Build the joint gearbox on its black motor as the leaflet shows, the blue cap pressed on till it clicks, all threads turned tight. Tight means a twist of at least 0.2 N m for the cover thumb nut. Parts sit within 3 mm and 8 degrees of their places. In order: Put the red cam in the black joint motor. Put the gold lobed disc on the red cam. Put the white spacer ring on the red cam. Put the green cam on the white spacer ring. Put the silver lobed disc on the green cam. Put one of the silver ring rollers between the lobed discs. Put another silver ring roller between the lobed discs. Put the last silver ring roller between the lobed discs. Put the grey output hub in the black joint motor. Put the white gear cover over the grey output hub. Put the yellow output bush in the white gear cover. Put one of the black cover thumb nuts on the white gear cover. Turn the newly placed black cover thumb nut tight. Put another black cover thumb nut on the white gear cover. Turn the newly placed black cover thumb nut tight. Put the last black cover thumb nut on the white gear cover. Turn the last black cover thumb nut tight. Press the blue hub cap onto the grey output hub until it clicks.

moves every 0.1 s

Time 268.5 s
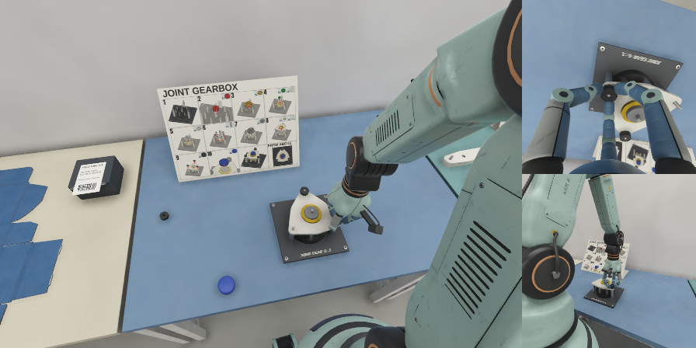C553 R548651327500600499402500521020t500482646i515509647m484509646e546514283

R500500500500554500500
R500500500500555500500
R501500500500555500500
R501500500500555500500
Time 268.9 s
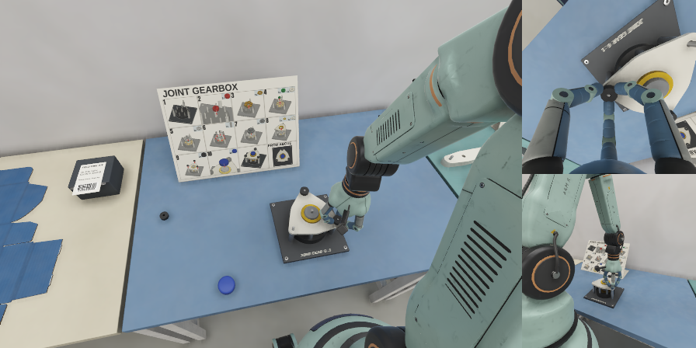C553 R548651327500600500450500587020t500482646i516509647m484509646e546514283

R501500500500555500500
R501500500499554500500
R500500500499554500500
R500500500500554500500
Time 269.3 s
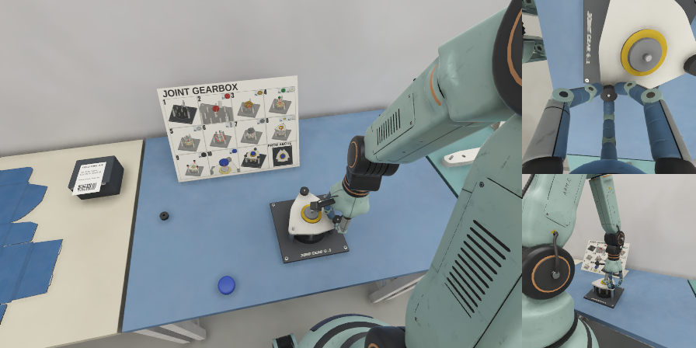C553 R548651327499600499529501596020t500482646i516508647m484509646e546514284

R501500500500555499500
R501500500500555499500
R500500499500555500500
R500500499500555500500
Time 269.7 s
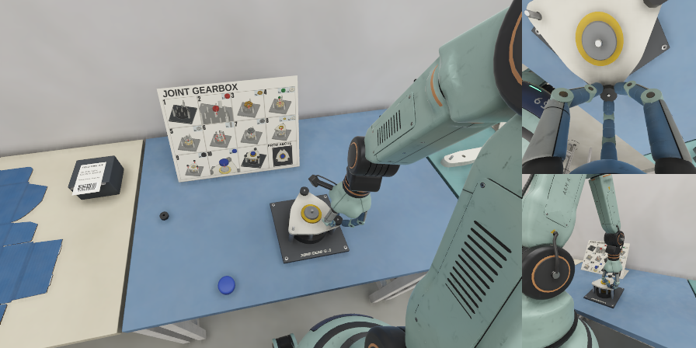C553 R548651327499600500590501544020t500481646i516508647m484509646e546514283

R500500500500554500500
R500500500500554500500
R500500500500555500500
R500500500500555499500
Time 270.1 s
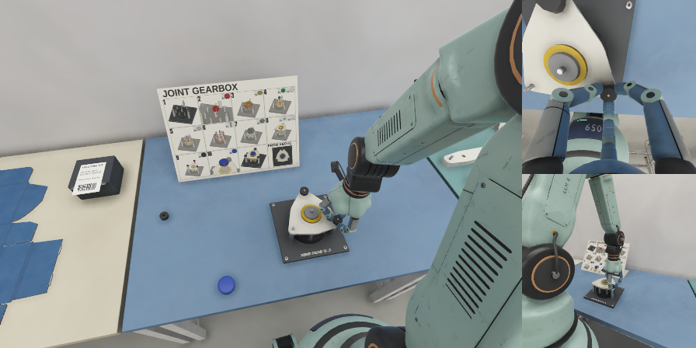C553 R548651327499600501593501464020t500481646i515508647m484508646e546514283

R500500500500554499500
R500500500500555500500
R500500500500554500500
R500500500500550500500
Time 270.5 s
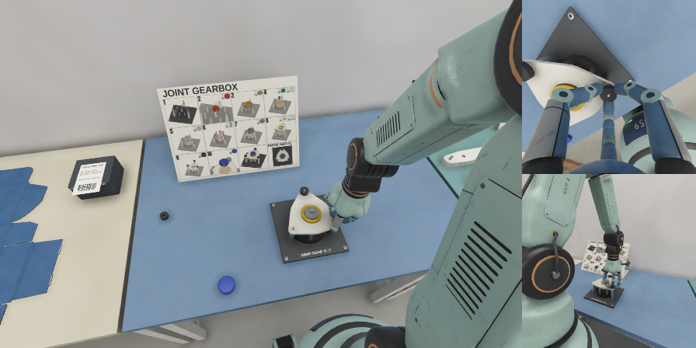C553 R548651327500600501537501407020t500481646i515508647m484508646e546514283

R500500500500532500500
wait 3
Rt500505498i493497497m506497497
Rt500499500i500499500m501500500
Rt500498500i502501500m498501500
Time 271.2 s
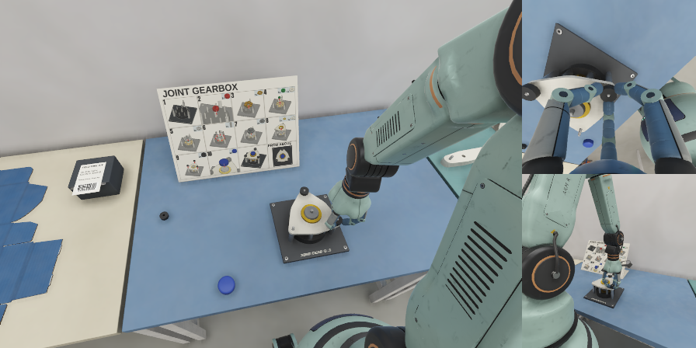C553 R548651327500600501520501402022t500481646i516509647m483509647e546514283

R500500500500496500500t500496500i504502500m497502500
R500500500500477500500
R500500500500457500500
R500500500500448500500i502502500m498501500
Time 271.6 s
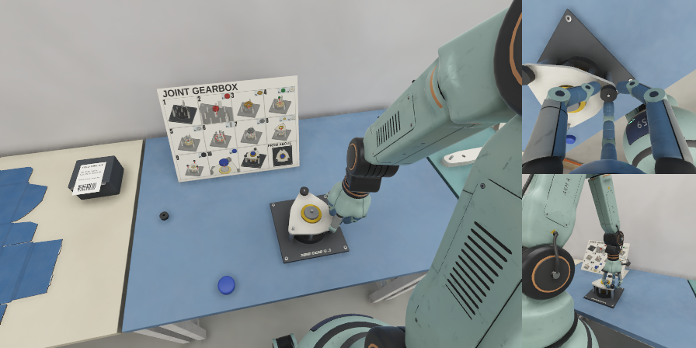C553 R548651327500600501551501414029t500477646i519510647m480511647e546514283

R500500500500445500500m499501500
R500500500500444500500t500499500
R500500500500445500500
R500500500500446501500
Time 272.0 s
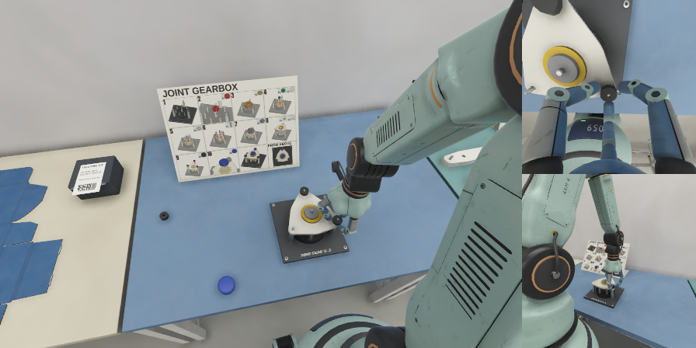C553 R548651327500600501598500479031t500476646i520512647m480512647e546514283

R500500500500446501500
R500500500500446500500
R500500500500446500500
R500500500500445500500
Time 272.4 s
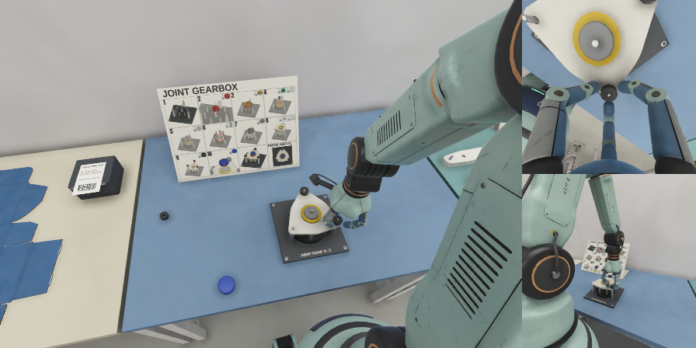C553 R548651327499600500582500557031t500476646i520512647m480512647e546514283

R500500500500444500500
R500500500500444500500
R500500501500445500500
R500500501500445500500
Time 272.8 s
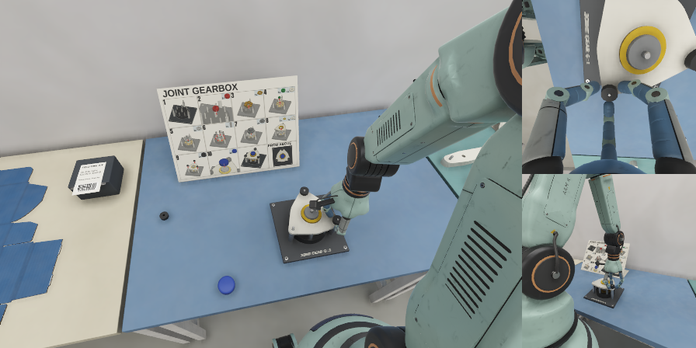C553 R548651327500600500514500599031t500476646i520512647m480512647e546514283

R500500500500444500500
R500500500500446500500
R500500500500445500500
R500500500499446500500
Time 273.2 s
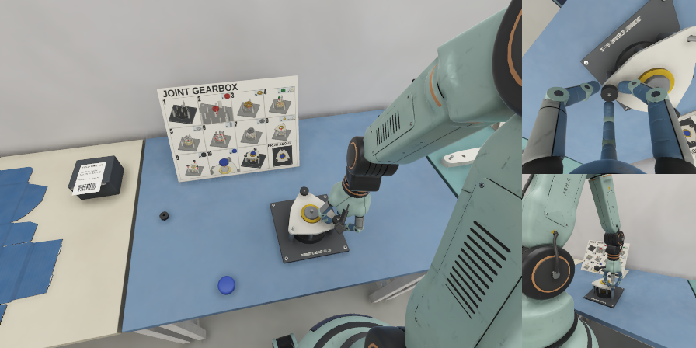C553 R548651327500600500437500578031t500476646i520512647m480512647e546514283

R500500500499444500500
R500500500500444500500
R500500500500445501500
R500500500500446500500
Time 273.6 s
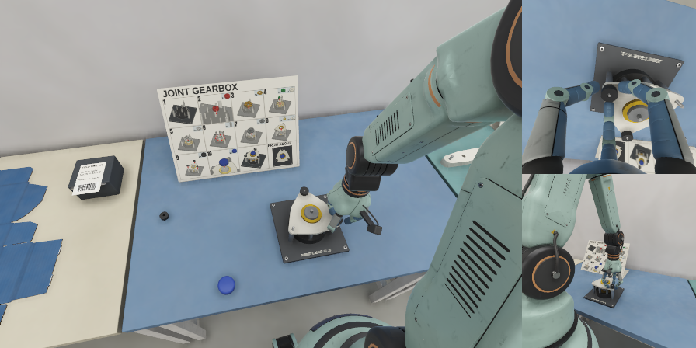C553 R548651327500600499400500505031t500476646i520512647m480512647e546514284

R500500500500446500500
R500500500500446500500
R500500500500446500500
R500500500500446501500
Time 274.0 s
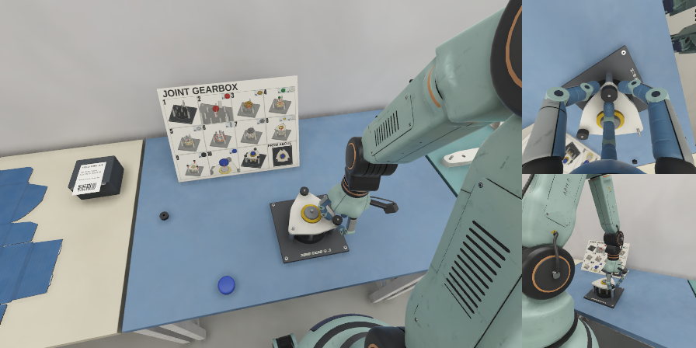C553 R548651327501600500429501430031t500476646i520512647m480512647e546514284

R500500500500450501500t500504500i495497500m504498500
R500500500500469500500
Rm504498500
Rt500504501i495497500m505498500
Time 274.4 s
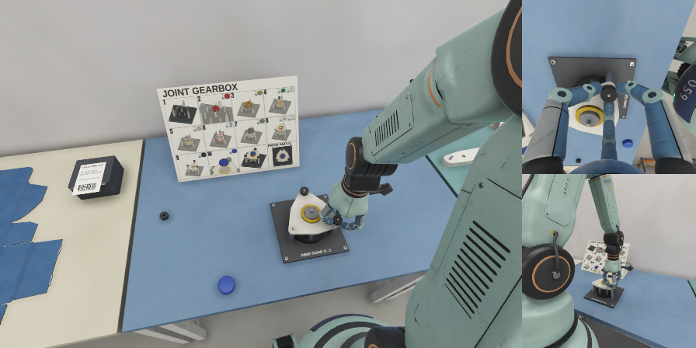C553 R548651327501600500469500405024t500480646i517510647m482510647e546514283

R500500500501504500500t500504501i499499500m501500500
R500500500500523500500t500499500i498499499m501499499
R500501500500543500500t500505497i491495495m508495496
R500501500500552500500t500510494i483491491m515490492
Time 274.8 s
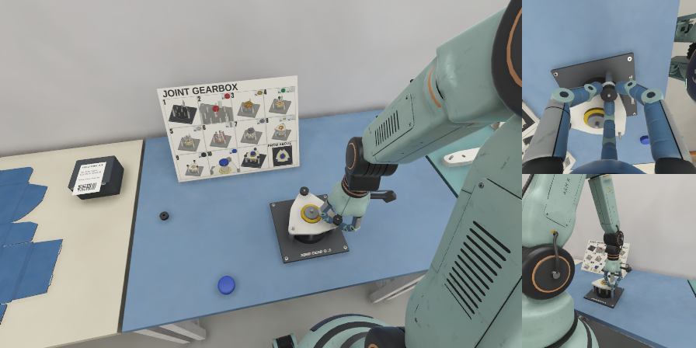C553 R548651327501600500440500420023t500481647i516509647m483510647e546514283

R500500500500554500500t500515493i480490488m519488489
R500500500500554500500i480490489
R500500501500554500500
R500500501500554500500
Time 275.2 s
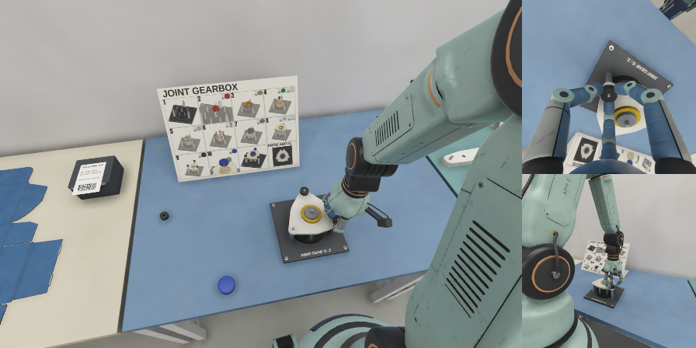C553 R548652327500600500401500490020t500482646i515508646m484509646e546514284

R500500500500553499500t500513494
R501500500500555499500
R501500500500554500500
R501500500500553500500
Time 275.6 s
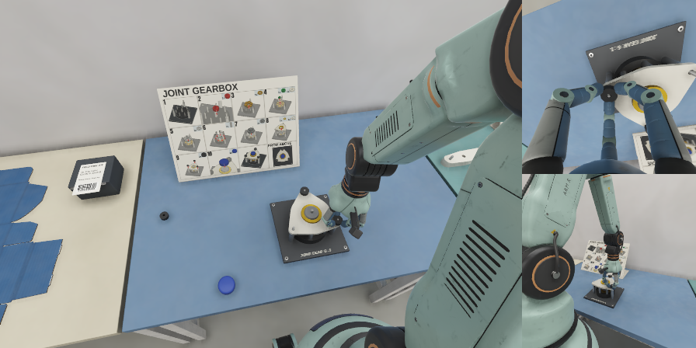C553 R548652327500600500424501565020t500482646i515508647m485509646e546514284

R501500500500553500500
R500500500500555500500
R501500500500554500500
R501500500500554500500
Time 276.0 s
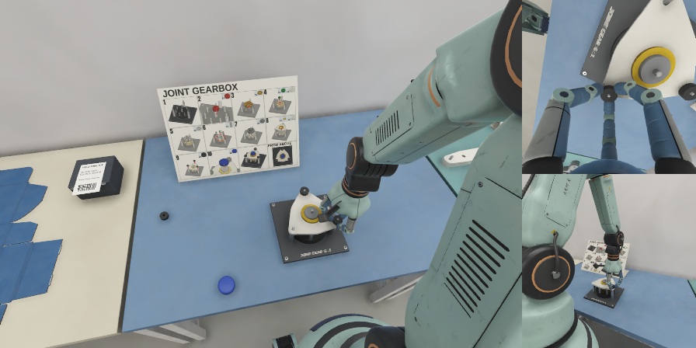C553 R548652327500600500495500600020t500482646i516508647m485509646e546514284

R501500500500554500500
R501500500500555500500i480492489m517488490
R500500500500555500500
R500500500500555500500
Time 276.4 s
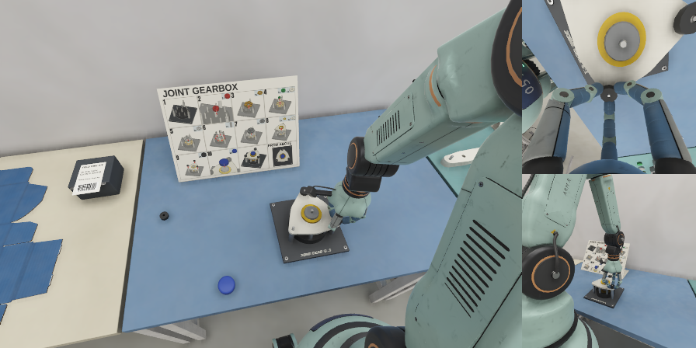C553 R548652327499600500569500573020t500482646i516508647m485510646e546514284

R500500500500553500500
R500500500500545500500i478494489m515486490
R500500499500538500500i477497489m513483490
R500500499500534500500i477499489m512481490
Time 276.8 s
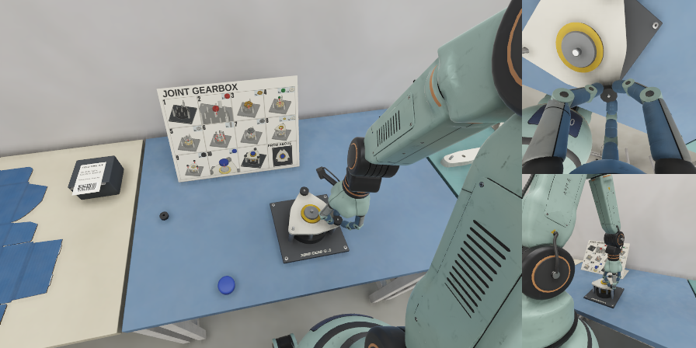C553 R548652327499600501599501512020t500482646i517504646m487513646e546514284

R500500500500533500500
R500500500500533500500t500513493i476500489m511480490
R500500500500532499500
R500500499499524499500i477503490m510477489
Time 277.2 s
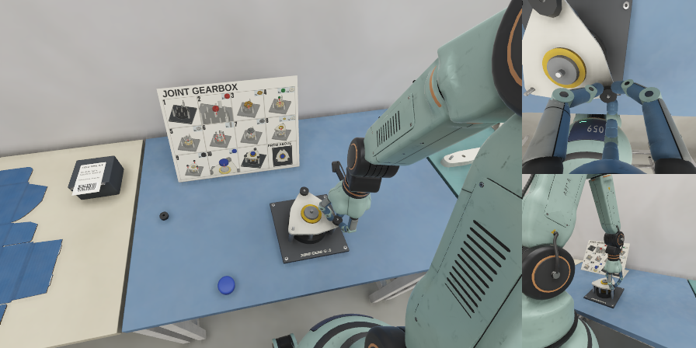C553 R548652327500600501593500464019t500482646i515503645m488514646e546514283

R500500498500516500500
R500499498500512500500i477505491m509475489
R499499498500512500500
R500500500500496500500
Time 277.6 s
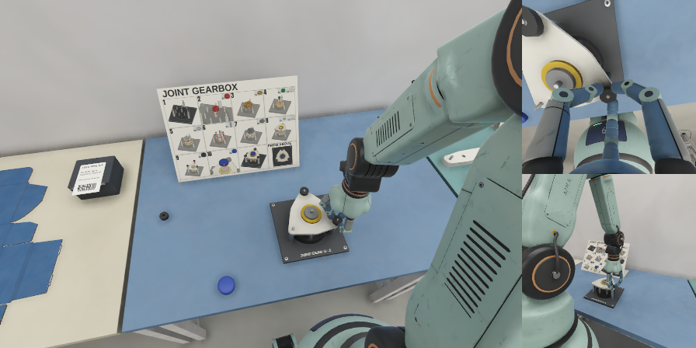C553 R548652327500600501584500446019t500482646i515503646m488514646e546514283

hold
R499500499
hold
hold
R500500500
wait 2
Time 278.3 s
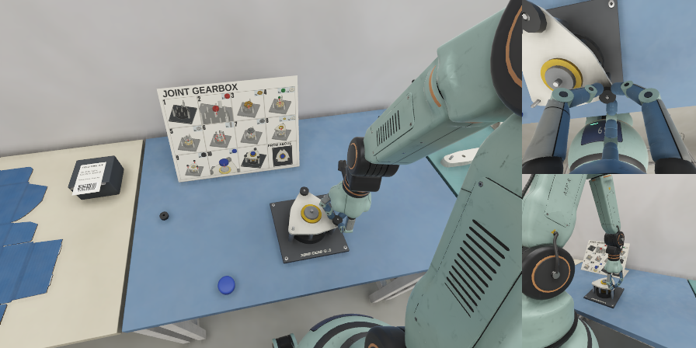C553 R548652328500600501588500453019t500482646i514504645m486513646e546514284

hold
R500500500500500500500
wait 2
Rt501514493i480504491
Rt501510496i486502495m509483493
Rt500503499i496501499m503495499
Rt500499500i501501500m499500500
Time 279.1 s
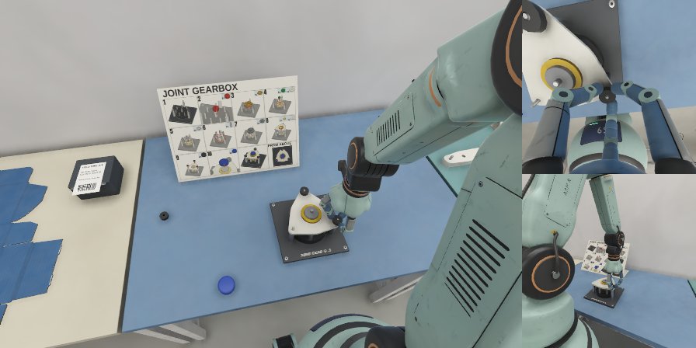C553 R548652328500600501588500453020t500481646i514504646m486514647e546514284

Rt500497500i503502500m497501500
Rt500495500i505505500m494501500
Rt500493500i508508500m492500500
Rt500496501i506507501m494499500
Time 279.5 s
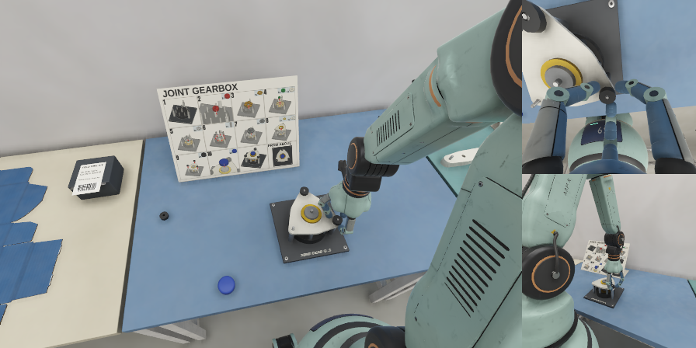C553 R548652328500600501588500453033t500475646i520509646m480515647e546514284

Rt500498500m497498500
hold
hold
R499487499
R496474499500498500500t500498500i502502500m498501500
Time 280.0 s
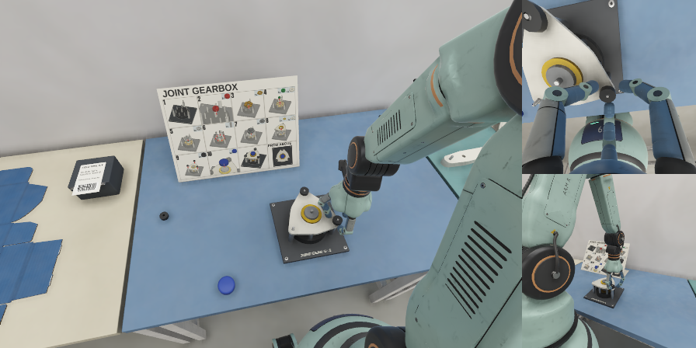C553 R548650327500600501588500453035t500474646i522512647m478513647e546513281

R483474500500487500500
R467481503500473500500
R455493505500464500500m499500500
R450505505499460500500
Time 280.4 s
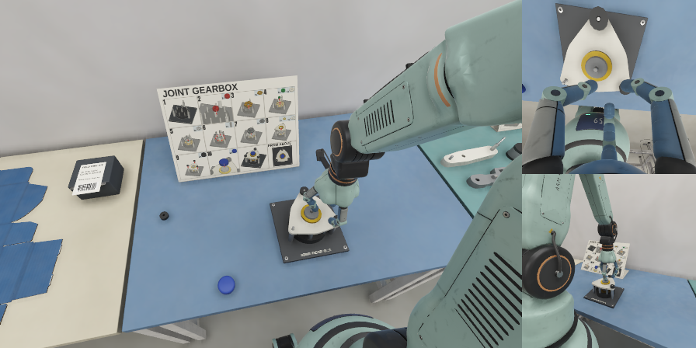C553 R536641329500600501599500485040t500472646i524514647m476514647e543511275

R448510505499457500500
R448510505500457501500
R448510505500458501500
R448511505500458501500
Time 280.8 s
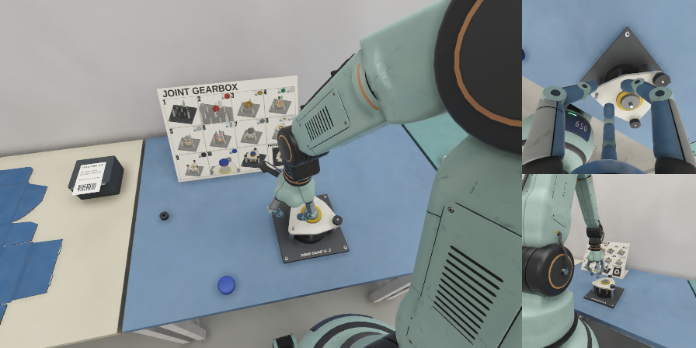C553 R513645331501600501588499547040t500472646i524514647m476514647e534514282

R447511505499457501500
R448511505499457501500
R448511505500457501500
R448511505500458501500
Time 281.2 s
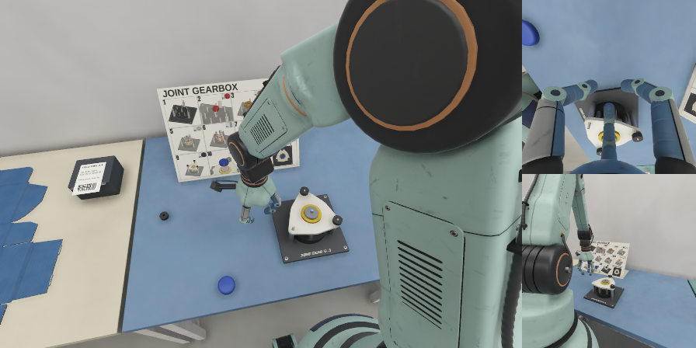C553 R491650333501600501542499591040t500472646i524514647m476514647e523520289

R447511505500458501500
R449511505499458501500
R448511505499457501500
R449510505500458501500
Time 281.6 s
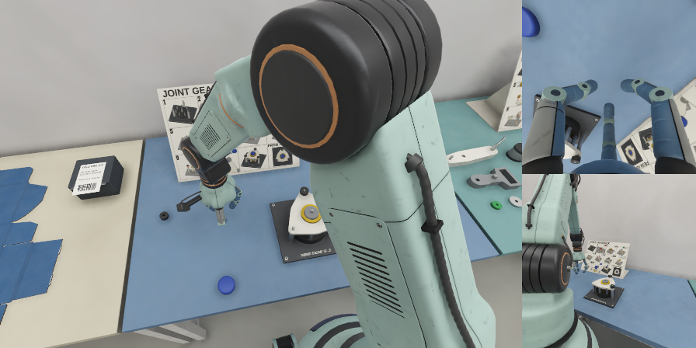C553 R468654336501600500479500598040t500472646i524514647m476514647e509529294

R449510505500459501500
R448510505500458501500
R449511505500458501500
R448511505500458501500
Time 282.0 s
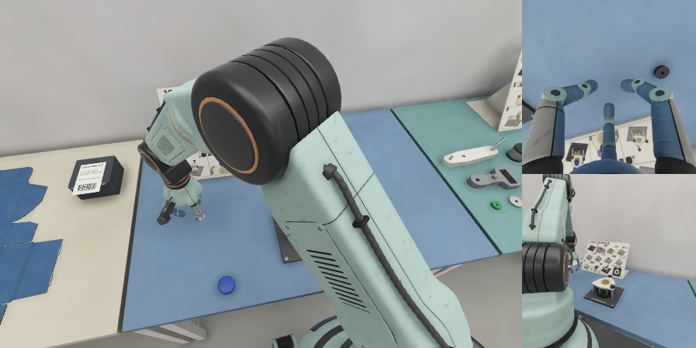C553 R446659338501600500425501567040t500472646i524514647m476514647e496540296

R448510504500458501500
R452510504500461501500
R463510503500469501500
R477510502500480501500
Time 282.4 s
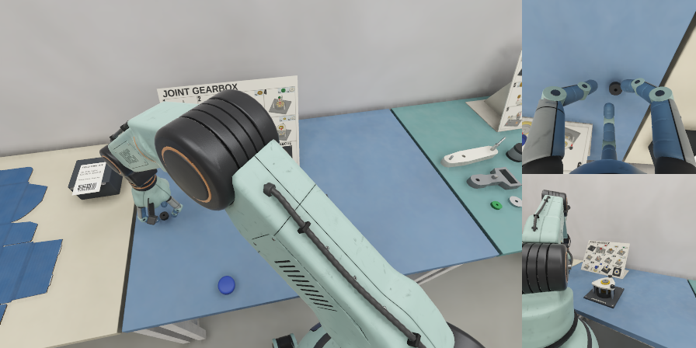C553 R426663340501600500401501517040t500472646i524514647m476514647e485553298

R489506502500490501500
hold
hold
hold
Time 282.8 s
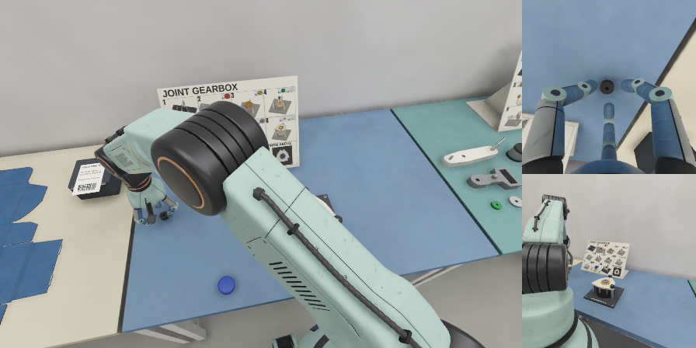C553 R423664340500600500400500508040t500472646i524514647m476514647e483556298

R501507502
R502514505
R501516504
R500513501
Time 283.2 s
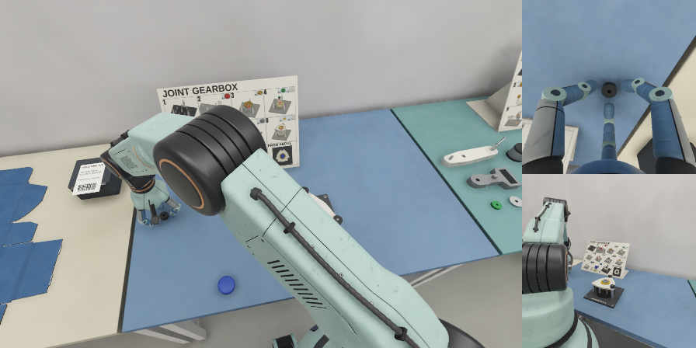C553 R423669341500600499400500508040t500472646i524514647m476514647e482559299

R500507500
hold
hold
Rt500504500i496497500m504497500
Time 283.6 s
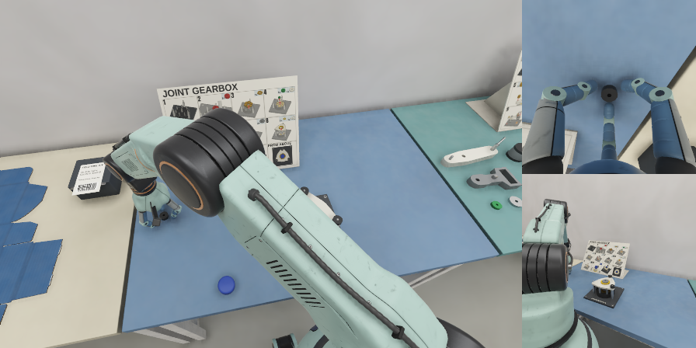C553 R423671341500600500400500508040t500472646i524514647m476514647e481560300

hold
Rt500504500i496497500m504497500
Rt500504501i495498500m505498500
Rt500504500i495498500m505498500
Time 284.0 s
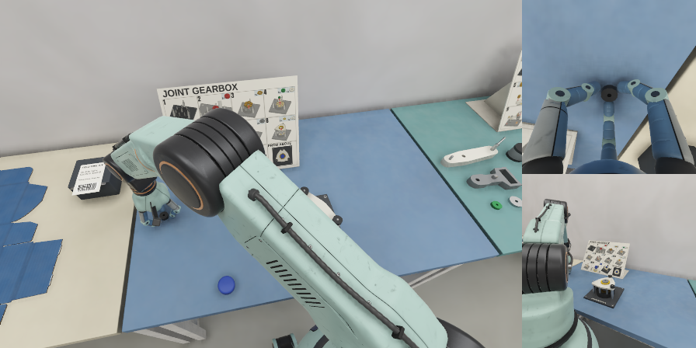C553 R423671341500600500400500508028t500478647i519511647m481511647e481560300

Rt500504500i495498500m505498500
Rt500505500i495497500m505497500
Rt500505500i499499500m501499500
Rt500501499i497498498m503498498
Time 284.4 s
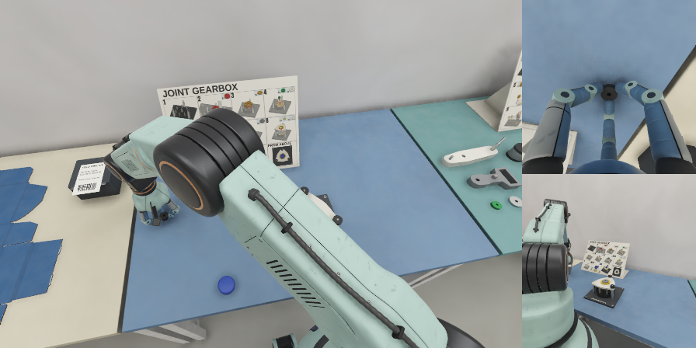C553 R423671341500600500400500508023t500481647i517510648m483510648e481560300

Rt500504497i492495496m508495496
Rt500504497m509495496
Rt500505498m508496497
Ri493497497
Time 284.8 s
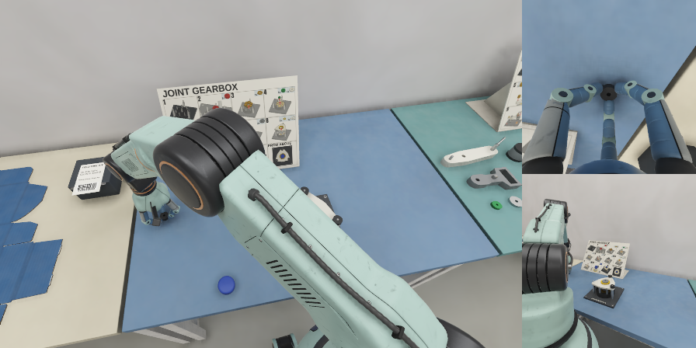C553 R423671341500600500400500508021t500481646i516509647m484509647e481560300

hold
Rm507496497
R500498500
R501488500500499500500
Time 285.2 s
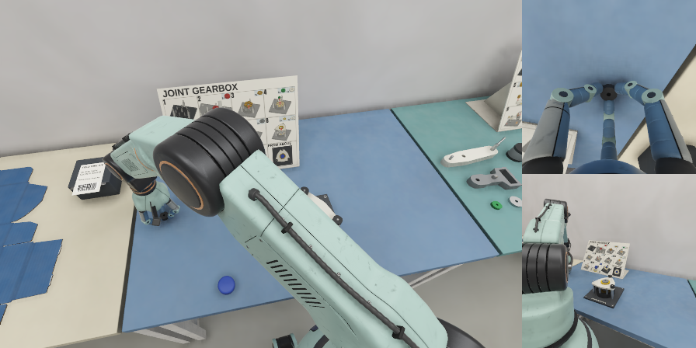C553 R423670341500600500400500508021t500481646i516509647m484509647e482560300

R505479499500498500500
R519479496500492500500
R533484494500485500500
R540488492500482500500
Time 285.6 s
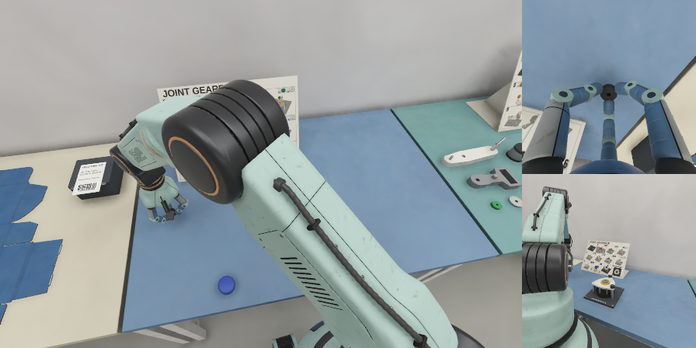C553 R433662340500600500400500492021t500481646i516509647m484509647e488549298

R541490492500482500500
R542491492500482499500
R541491491500482499500
R542491491499481499500
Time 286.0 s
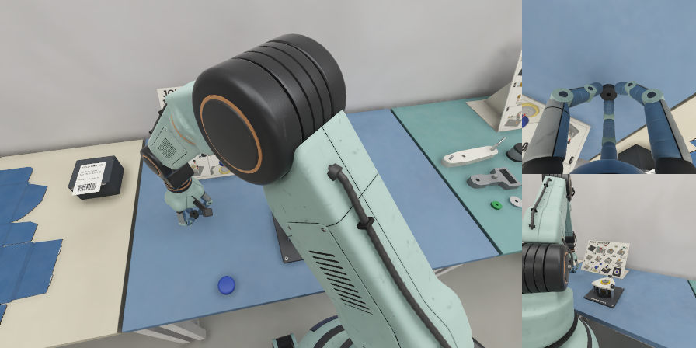C553 R451658335500600501406500465021t500481646i516509647m484509647e498537295

R541491492499482499500
R541492492500482500500
R542491491500481500500
R541491492500482499500
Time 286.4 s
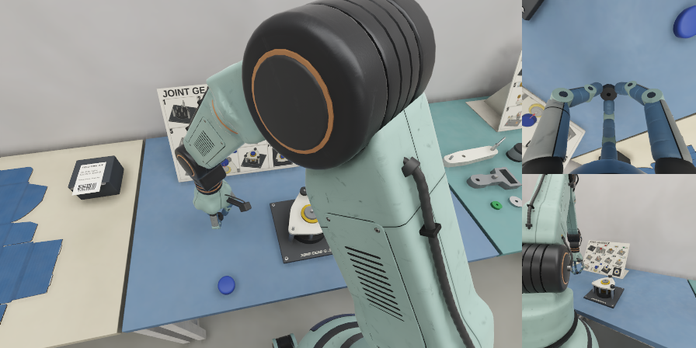C553 R469654332499600500420500440021t500481646i516509647m484509647e509527292

R540491492500482499500
R541492492499482499500
R542491492499482499500
R542491491500481499500
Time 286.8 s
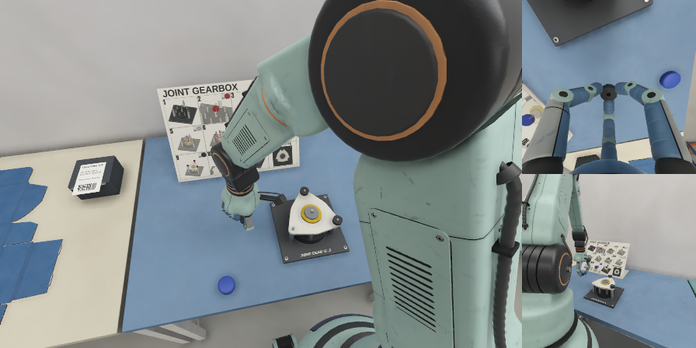C553 R488651328500600500439500421021t500481646i516509647m484509647e520520287

R541491491500481499500
R542491492500481499500
R542491492500482499500
R541492492500482500500
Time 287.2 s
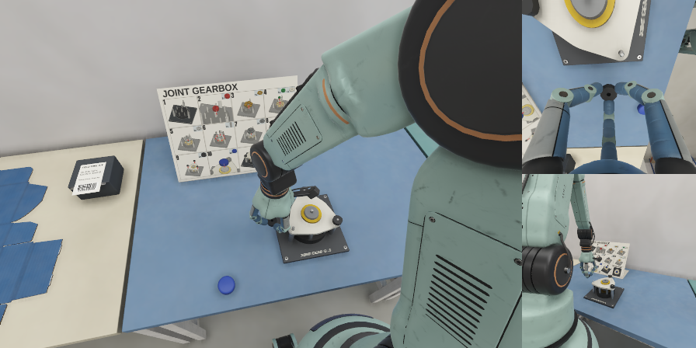C553 R506647324500600500464500407021t500481646i516509647m484509647e531514281

R538493492500483500500
R531496494500486499500
R520500496499491499500
R510502498499495499500
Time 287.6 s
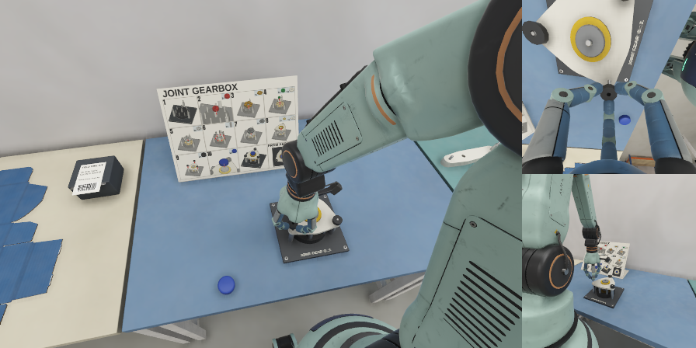C553 R517646322499600500481500402021t500481646i516509647m484509647e537512276

R503503500
hold
hold
R500500500
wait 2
